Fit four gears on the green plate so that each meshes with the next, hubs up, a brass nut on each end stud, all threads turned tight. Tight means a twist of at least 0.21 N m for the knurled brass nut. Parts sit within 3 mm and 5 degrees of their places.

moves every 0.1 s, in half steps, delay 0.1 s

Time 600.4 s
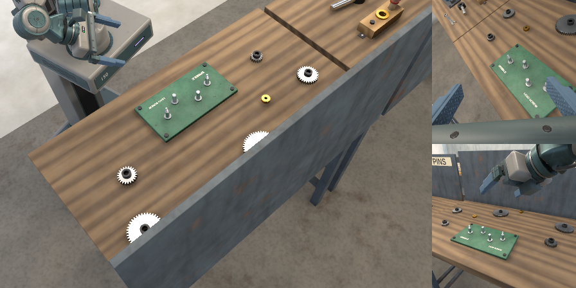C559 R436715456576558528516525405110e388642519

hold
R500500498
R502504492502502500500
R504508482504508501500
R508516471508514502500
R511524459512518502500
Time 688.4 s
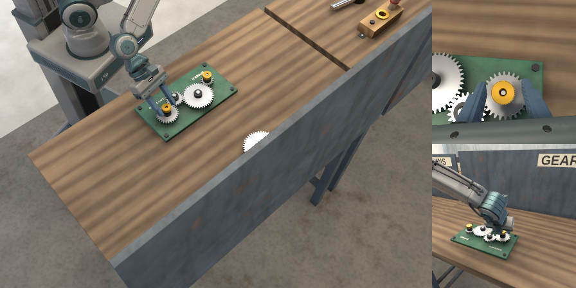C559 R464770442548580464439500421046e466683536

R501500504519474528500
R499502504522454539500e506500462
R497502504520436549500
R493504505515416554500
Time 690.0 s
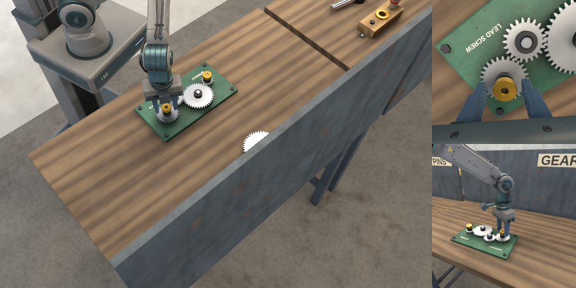C559 R462772443500600500591500541046e453667518

R500498500500384500500
R500500500500382500500
R500500500500382500500e459472471
R498500500498382498500
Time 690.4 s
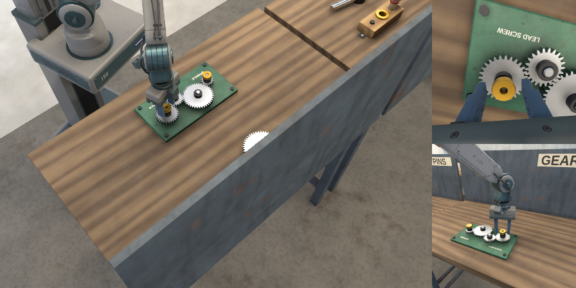C559 R463772443500600500529500596046e445660512

R500500500498382500500e465478474
R500498500500382500500
R500498500500382500500
R500500500500382498500e468486477
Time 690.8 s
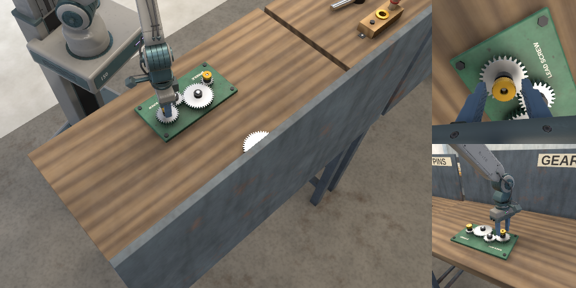C559 R463772443499600500448499585046e437656506

R500500500500400498500
R500500500500444500500
hold
R500500500500498500500
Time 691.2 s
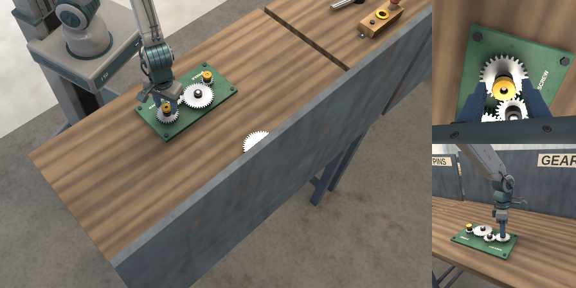C559 R462772443500600500410500544046e434655504

hold
hold
R500500500500504500460
R500502500500514500460
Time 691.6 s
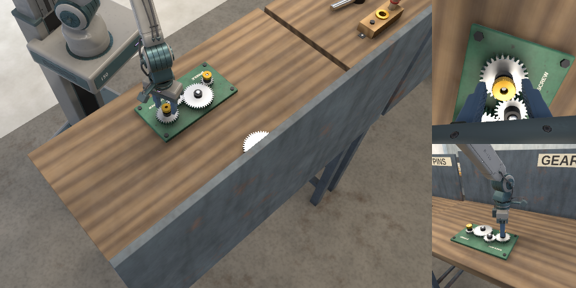C559 R463772443500600500410500544038e434655504

R500502500500554500462
R500504500500596500500e528512520
R500504500500620502500
R500504500500626502500
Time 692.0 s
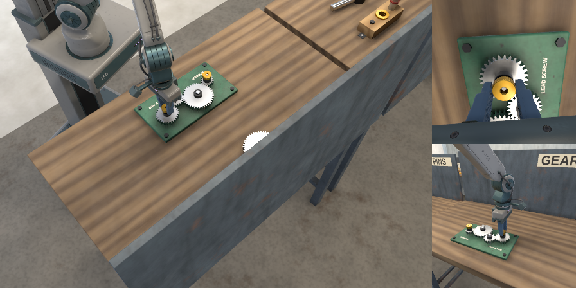C559 R463772443500600500448500586029e439657507

R500504500500626500500e540524531
R500504500502626500500
R500504500502626502500e548532533
R500504500502626502500
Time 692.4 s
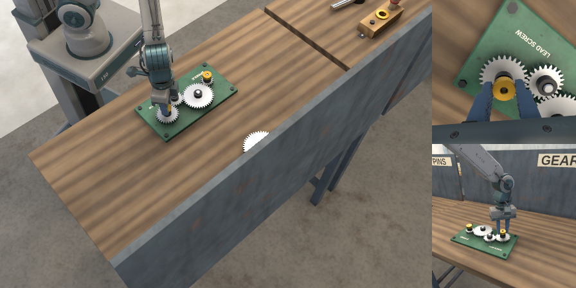C559 R463772443500600500534500594029e447661513

R500504500500628502500e551540531
R500504500500628500500
R500504500500626500500e549546531
R500504500502626502500
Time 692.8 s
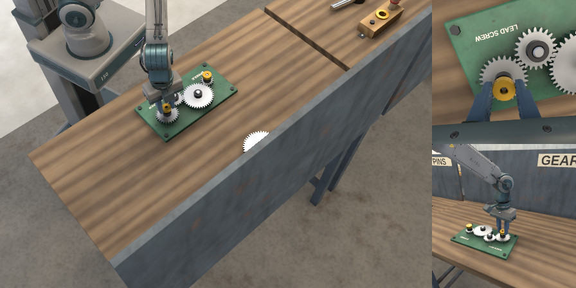C559 R463772443500600500595500532029e456669520

R500504500502626502500e548554524
R500504500500626502500
R500504500500626502500e543554521
R500504500500628500500
